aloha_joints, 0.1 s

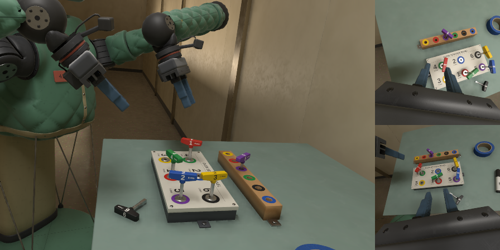R joints -36 99 49 127 104 -51 -2, 651 -354 216, 49 50 -71, 71 -70 0, 30. L joints 115 17 -100 112 82 -86 104, 697 -110 190, 49 9 -87, 18 -98 0, 36. Torso joints 507. Camera 1025 -849 361, -38 88 -28, 90 43 11
[2.009, 0.304, -1.752, 1.948, 1.424, -1.494, 1.820, 0.33, -0.635, 1.733, 0.863, 2.217, 1.821, -0.887, -0.033, 0.27, 0.507]

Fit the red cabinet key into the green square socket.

[2.035, 0.333, -1.737, 1.977, 1.451, -1.510, 1.814, 0.33, -0.635, 1.733, 0.863, 2.216, 1.822, -0.887, -0.034, 0.27, 0.506]
